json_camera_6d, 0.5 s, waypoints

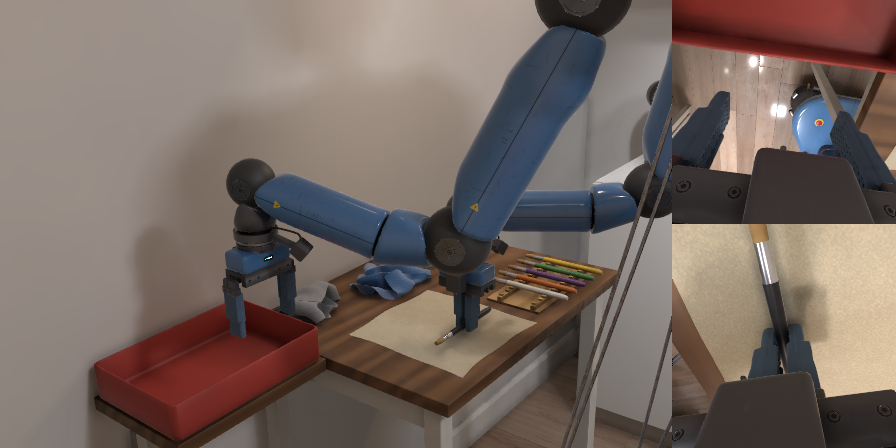R 249 187 1492, 6 94 33, -73 -18 65, 11. L -116 149 1255, 5 94 33, 70 -27 66, 94. Base. Camera 702, -5 -94 -33
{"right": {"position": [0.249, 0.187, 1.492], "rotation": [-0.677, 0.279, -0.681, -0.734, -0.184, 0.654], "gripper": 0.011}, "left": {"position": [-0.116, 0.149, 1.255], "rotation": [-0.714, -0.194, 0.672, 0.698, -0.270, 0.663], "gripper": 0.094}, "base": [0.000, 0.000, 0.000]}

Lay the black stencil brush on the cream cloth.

{"right": {"position": [0.249, 0.196, 1.495], "rotation": [-0.677, 0.279, -0.681, -0.733, -0.184, 0.655], "gripper": 0.008}, "left": {"position": [-0.116, 0.149, 1.255], "rotation": [-0.714, -0.195, 0.672, 0.698, -0.269, 0.663], "gripper": 0.094}, "base": [0.000, 0.000, 0.000]}
